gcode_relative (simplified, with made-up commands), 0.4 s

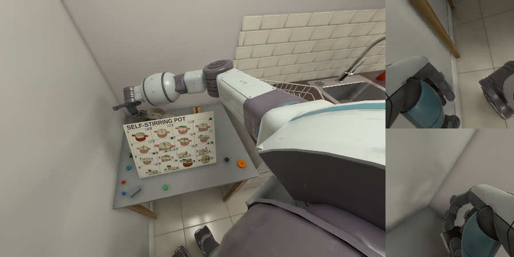R 860 -109 888, 4 1 -100, 100 -8 4, 0, tips 14 42 133, 36 69 133, 9 55 94. L 79 221 561, -45 -1 -89, -89 0 45, 30, tips 21 -33 153, 30 -83 154, 6 -83 155. Base. Head -36 51. Camera 104 -45 1532, 51 -37 -78, -59 -81 0

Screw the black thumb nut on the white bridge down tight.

T1 G91 G1 X0.0 Y0.0 Z0.0 A0.0 B0.0 C0.0 S2.2
T1 M100 (thumb) 7.3 -2.7 -0.4
T1 M100 (index) -7.2 2.1 0.1
T2 G91 G1 X0.0 Y0.0 Z0.0 A0.0 B0.0 C0.0 S29.8
